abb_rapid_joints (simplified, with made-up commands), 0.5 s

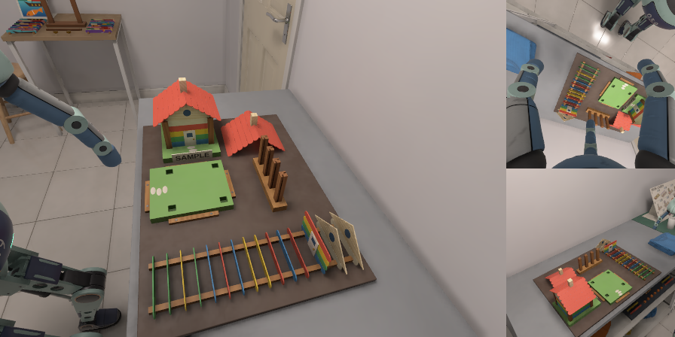R joints 29 -7 116 4 64 -120, 306 -163 1137, 0 0 -100, 0 100 0, 142, tips 0 -82 147, 71 41 147, -71 41 147. Torso joints 283. Base. Camera 464 -341 1320, 21 69 -70, 97 -22 8
MoveAbsJ [28.8,-6.5,115.6,3.8,64.4,-120.3], v10, fine, tool0;
g_MoveTo 142.1;
Set_thumb [0.0,-81.8,146.7];
Set_index [70.7,40.8,146.7];
Set_middle [-70.7,40.7,146.7];
Set_torso [283.2];
Set_base [0.0,0.0,0.0];

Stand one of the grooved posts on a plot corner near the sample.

MoveAbsJ [28.7,-6.9,115.9,3.9,64.4,-120.2], v100, fine, tool0;
Set_base [37.2,-29.6,3.2];
